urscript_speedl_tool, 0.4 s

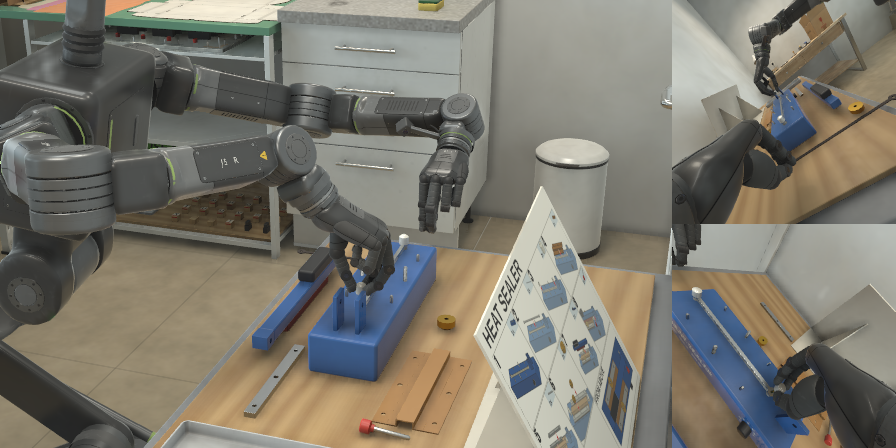R 29 637 1301, 0 100 0, 100 0 2, 6, tips 15 35 124, 24 55 125, 6 57 125, -10 42 56, -22 42 51. L 153 684 1623, -13 93 -36, 30 38 88, 0, tips 13 -42 124, 24 -48 125, 6 -53 124, -10 -42 60, -22 -41 54. Base. Camera 753, 0 39 92, 100 1 0

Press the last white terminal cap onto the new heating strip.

speedl(in_tool([-0.001, 0.002, 0.005, -0.01, 0.01, 0.00]), a=5) # right
rq_move(255) # right
set_thumb([0.000, 0.000, 0.000]) # right
set_index([0.000, 0.000, 0.000]) # right
set_middle([0.000, 0.000, 0.000]) # right
set_ring([0.000, 0.000, 0.000]) # right
set_little([0.000, 0.000, 0.000]) # right
speedl(in_tool([0.000, 0.000, 0.000, 0.00, 0.00, 0.00]), a=5) # left
rq_move(255) # left
set_thumb([0.000, 0.000, 0.000]) # left
set_index([0.000, 0.000, 0.000]) # left
set_middle([0.000, 0.000, 0.000]) # left
set_ring([0.000, 0.000, 0.000]) # left
set_little([0.000, 0.000, 0.000]) # left
set_base([0.000, 0.000, 0.000])
